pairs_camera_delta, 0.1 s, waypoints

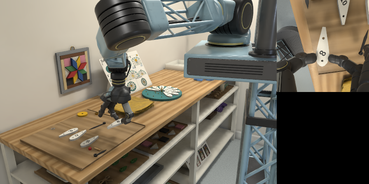R -86 134 1163, 0 94 34, -69 -24 68, 27, tips 0 -27 158, 30 112 167, 0 23 160, -30 112 167. Base. Camera 583, -3 -95 -32

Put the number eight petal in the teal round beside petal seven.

position x=+63 y=-57 z=+123 rotation rx=+0.8 ry=+35.6 rz=+11.8 grip=-14 thumb thumb_x=+0 thumb_y=+10 thumb_z=-5 index index_x=+0 index_y=-11 index_z=+7 middle middle_x=+0 middle_y=-16 middle_z=-8 ring ring_x=+0 ring_y=-13 ring_z=+8 | base forward=+0 left=+0 turn_left=+0.0
